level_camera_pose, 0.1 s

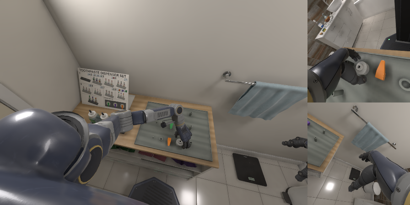R 489 437 104, 0 100 0, 36 0 93, 96, tips 15 -12 123, 21 106 124, 4 106 125, -13 107 122, -28 104 102. L 171 732 281, 0 100 -1, -53 1 85, 64, tips 15 -7 124, 24 -86 125, 7 -86 125, -10 -40 66, -22 -39 59. Base. Head 26 50. Camera 771, 0 77 64, 100 0 0
R622609276500600500536500593096t500500500i500500500m500500500r500500500l500500500 L543683320500600499447501585064t500500500i500500500m500500500r500500500l500500500 B500500500 E500500

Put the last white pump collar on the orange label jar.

L543685320500600500447501585064
